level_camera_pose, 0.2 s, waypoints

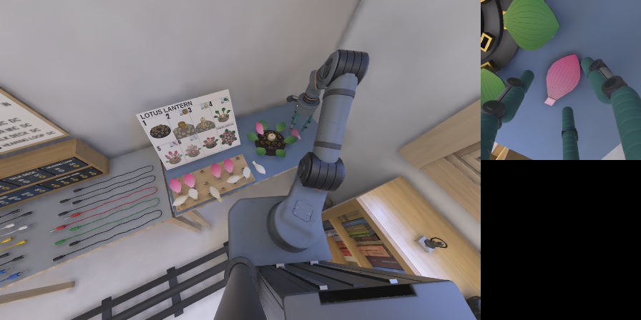R 316 714 609, -3 100 0, -18 -1 98, 71. Base. Head -4 61. Camera 759, 0 88 48, 100 0 0
R579679402497600500482499598071 B500500500 E500500

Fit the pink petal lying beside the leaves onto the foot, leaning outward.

R580681404500600500480500598071 E499500
